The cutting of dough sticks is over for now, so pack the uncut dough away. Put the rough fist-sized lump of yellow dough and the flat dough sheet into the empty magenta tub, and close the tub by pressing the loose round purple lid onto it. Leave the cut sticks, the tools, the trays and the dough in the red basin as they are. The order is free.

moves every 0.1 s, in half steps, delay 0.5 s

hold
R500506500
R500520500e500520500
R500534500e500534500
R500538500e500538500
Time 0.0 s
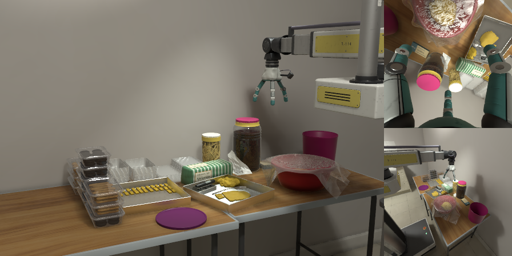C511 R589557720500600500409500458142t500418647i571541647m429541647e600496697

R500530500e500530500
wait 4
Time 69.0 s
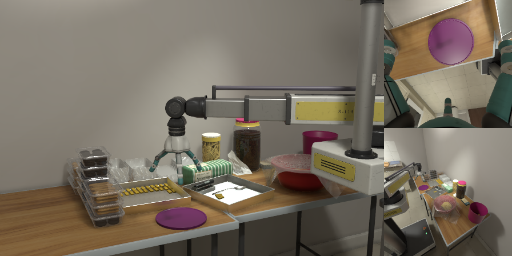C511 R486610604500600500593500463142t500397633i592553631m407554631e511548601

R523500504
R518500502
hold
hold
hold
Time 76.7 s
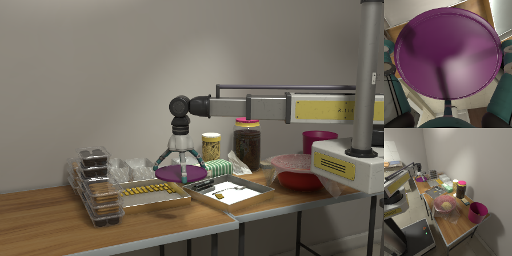C511 R489607605500600500593500463142t500398633i588551634m413550635e514545602

hold
hold
hold
R508500515501504506500
R514498533502506514500
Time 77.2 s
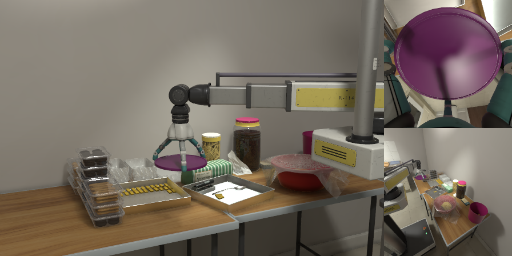C511 R489599605500600500593500463142t500398633i588551634m413550635e514537602

R522496550504510520500
R527494561505512526500
R530490571507514531500
R533484579508514533500
R535480581510514533500
R535476583510516533500
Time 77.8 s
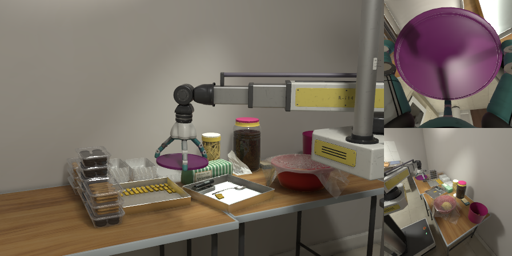C511 R492599612489599502590511458142t500398633i588551634m413550635e521538606

R539472584512518533500
R544468588514518533500
R550468589513518529500
R554470591511520525500
R558474590510520519500
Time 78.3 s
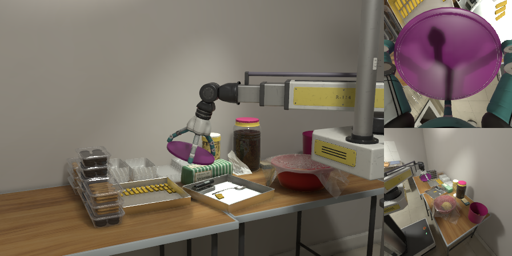C511 R499594631464593512578537449142t500398633i588551634m413550635e545538617

R562478588510520515500t500504502i497498502m505498503
R568482585507520511500
R570486585507522507500
R571492583504522504500
R573496580502522502500
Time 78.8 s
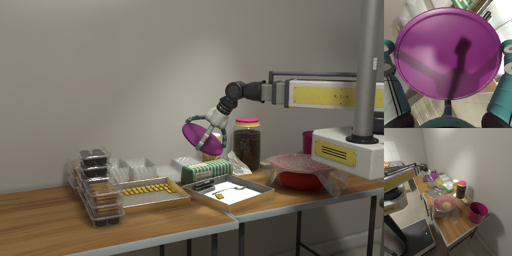C511 R512586656446579528557559442142t500398633i588551634m413550635e567538627

R577500580500520500500
R579502578500520498500
R583504573500522496500i495498503m504496503
R584506571498522496500
R586506567498522496500
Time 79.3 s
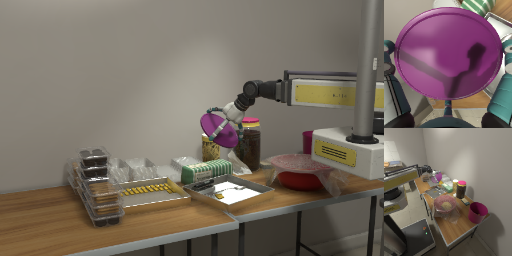C511 R533583680449574543540565435142t500399633i589551634m414551635e583538637

R588508565498522496500
R593508560496522496500
R595506556496522496500
R594504554498522496500
R594502554500522496500
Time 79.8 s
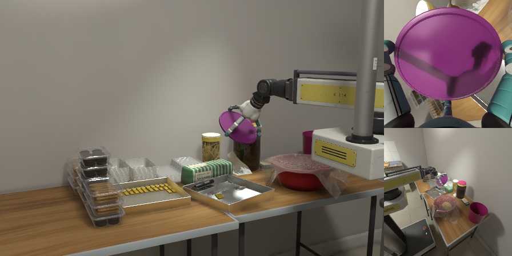C511 R553584698458576549529563428142t500399633i588551634m413550635e595538648

R596500554502522498500
R595496556504522502500
R593490556506522503500
R591486558510522503500
R591488560508520501500
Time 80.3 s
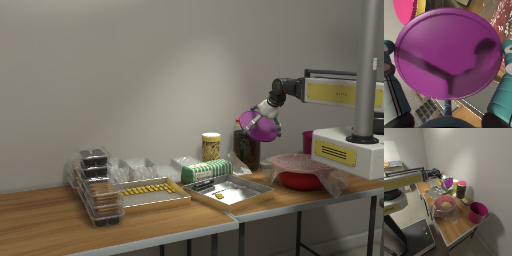C511 R579586713470579554516560422142t500399633i588551634m413550635e610538658

R590496565504520500500
R586502569498520498500
R584508569496520498500
R584510571492518497500
R584512571490518497500
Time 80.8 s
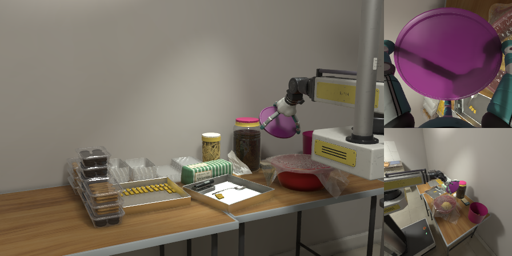C511 R604584728479575563500564423142t500399633i588551634m413550635e625538666

R583516573486516498500
R580522572484516498500
R579526574478514498500
R579530574472514499500i497497503m505498504
R574530572468512500500
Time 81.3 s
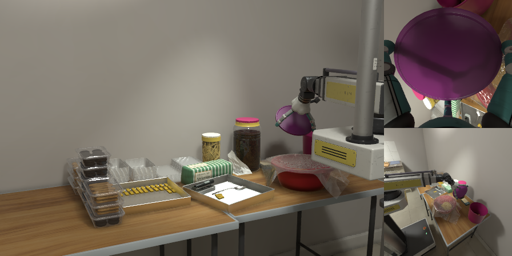C511 R627586746491578561487560421142t500399633i588551634m413550635e637537684

R568530569464510500500
R562526566462508502500
R557522562462508502500
R552516555466508502500
R546512549468506502500
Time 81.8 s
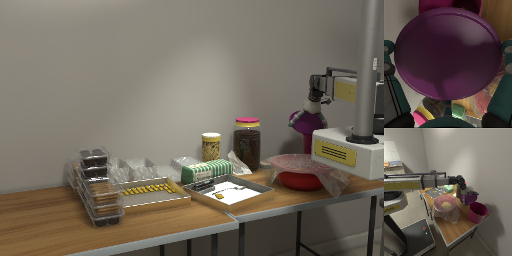C511 R648593765498590543477542412142t500399633i588551634m413551635e650538713

R539506542474504503500
R532504533480504502500
R521500522486504502500i495498503m504497502
R514500515490502501500
R507500507
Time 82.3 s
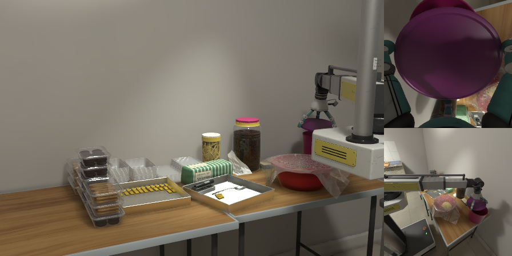C511 R663599779497599513470511405142t500399633i589551634m414551635e664538747

hold
R500500500
hold
hold
hold
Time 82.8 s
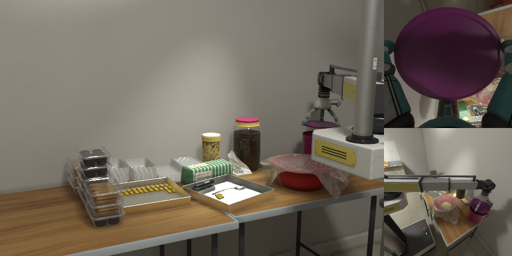C511 R669599785496600500468499405142t500399633i588551634m413550634e669537760

R500504500
R500518500e500518500
R500536500e500534500
R500548500e500544500
R500548500e500546500
R500540500e500540500
R500522500e500524500
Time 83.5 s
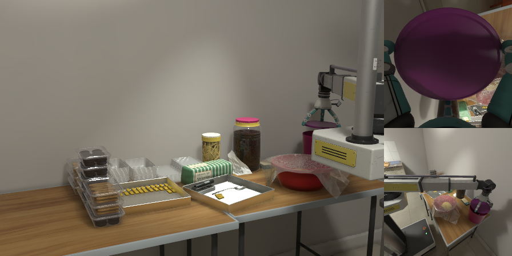C511 R669600785496600501468499405142t500399633i588551634m413550634e669539760

R500506500t501503502m505496504
hold
hold
hold
R498500500
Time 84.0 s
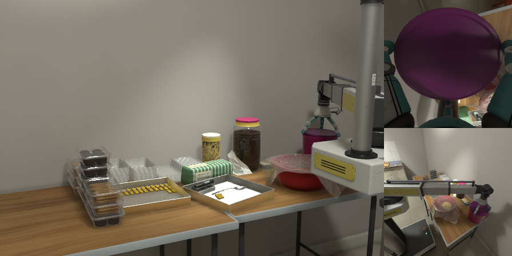C511 R669611785496600501468499405142t500399633i588551634m413550634e669549760

R494500501
R492500501
R492500501500498500500
R494500501500498498500
hold
R496500498500500498500
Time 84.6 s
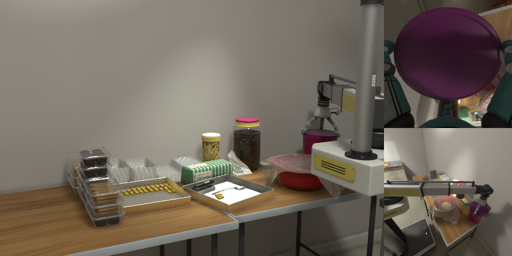C511 R668611785496600501468499405142t500399633i588551634m413550635e669549760

R496500498500500498500
hold
hold
hold
R500502500
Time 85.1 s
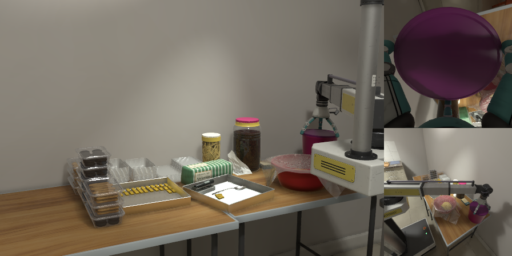C511 R667611785497600500469499405142t500398633i588551634m413550635e667549760

R500506500t501504502m504498503
R500508500
hold
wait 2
R500500500500500498500t501505504i494497505m506496505
R500500500500500496500t501510506i488493508m513492508
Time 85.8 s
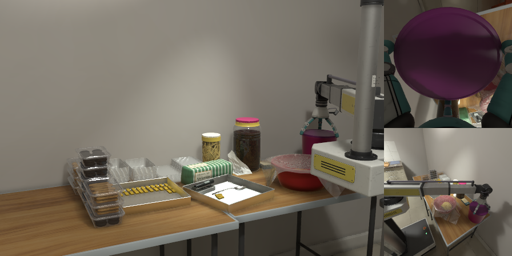C511 R667611785497600500469500405142t500398633i588551634m413550635e667550760

R498500500500500496500t501515508i480489511m520488511
Rt501515508
Rt501515508
Rt501515508
R500502500t501515508i482490510
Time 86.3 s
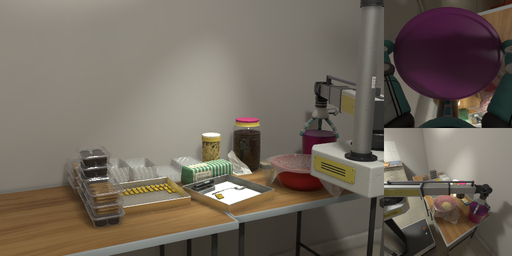C511 R667612785499600500469500405142t500399633i588551634m413550635e666550760

R500508500e500508496
R500520500e498518496
R500524500i480488510e498522496
R498518502e498514496
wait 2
R498504504
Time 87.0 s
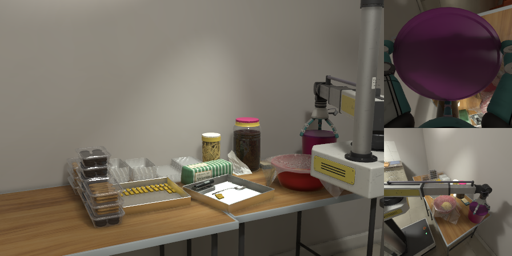C511 R667613785500600500469500405142t500398633i587550634m413550635e665552760

R498498504e498494498
R498486504e498482498
R498480504e498476498
R498482502e498482498
hold
hold
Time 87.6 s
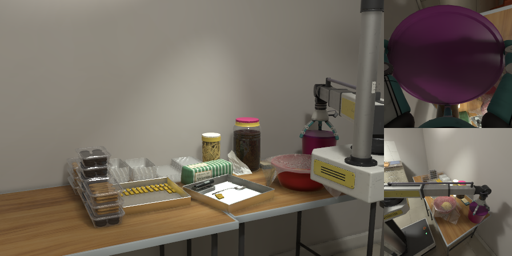C511 R667614784500600500469500405142t500396631i587550634m412551633e665553760

R500500500i482487511m518489510
hold
hold
R500504500
R500512500i481486511e498512498
